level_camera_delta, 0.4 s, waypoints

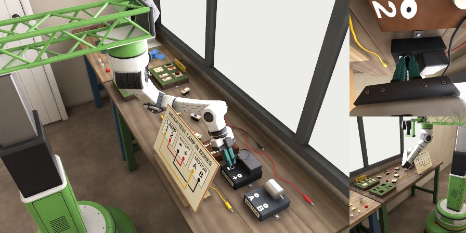R 206 993 880, 34 82 -46, 80 0 60, 12. Base. Camera 1060, -2 64 77, 100 3 0

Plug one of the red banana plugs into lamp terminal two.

R499499500501500501512 B500500500
